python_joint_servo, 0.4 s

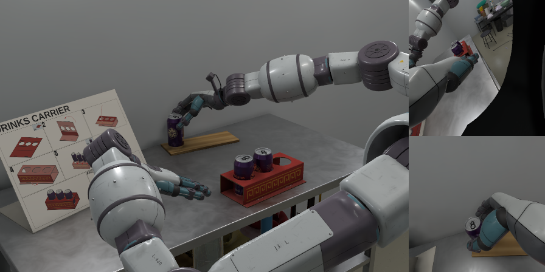R joints 133 4 -116 54 70 -22 111, 1068 202 908, 23 73 -65, 95 -30 -1, 78, tips 22 9 153, 30 107 155, 6 107 155. L joints 50 68 1 99 111 -95 -65, 590 489 851, -1 -8 -100, -12 99 -8, 35, tips 73 -128 92, 37 -177 120, 6 -190 126. Torso joints 291. Base. Camera -443 970 1530, 80 -46 -37, -51 -86 -2
right.servo_j([2.317, 0.075, -2.022, 0.934, 1.229, -0.385, 1.941])
right.gripper.move(0.078)
right.move_thumb(0.022, 0.009, 0.153)
right.move_index(0.030, 0.107, 0.155)
right.move_middle(0.006, 0.107, 0.155)
left.servo_j([0.881, 1.182, 0.012, 1.733, 1.930, -1.659, -1.141])
left.gripper.move(0.035)
left.move_thumb(0.073, -0.128, 0.092)
left.move_index(0.037, -0.177, 0.120)
left.move_middle(0.006, -0.190, 0.126)
torso.move(0.291)
base.move(0.000, 0.000, 0.000)

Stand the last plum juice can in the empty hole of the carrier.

right.servo_j([2.309, 0.050, -2.038, 0.903, 1.229, -0.373, 1.955])
right.move_thumb(0.022, 0.008, 0.153)
right.move_middle(0.006, 0.108, 0.155)
left.servo_j([0.881, 1.182, 0.013, 1.734, 1.931, -1.659, -1.141])
left.move_index(0.038, -0.177, 0.119)
left.move_middle(0.006, -0.189, 0.126)
